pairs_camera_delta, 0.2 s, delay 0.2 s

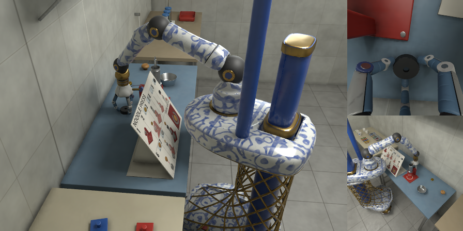R -250 -37 1639, 1 82 57, -48 50 -72, 57, tips 0 -33 146, 32 19 147, -33 19 147. Base. Camera 928, -1 -82 -58

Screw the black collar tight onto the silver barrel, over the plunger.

position x=+0 y=-4 z=-3 rotation rx=+0.0 ry=-1.0 rz=-0.7 grip=-19 thumb thumb_x=+0 thumb_y=+19 thumb_z=-7 index index_x=-27 index_y=-16 index_z=-11 middle middle_x=+27 middle_y=-16 middle_z=-11 | base forward=+0 left=+0 turn_left=+0.0
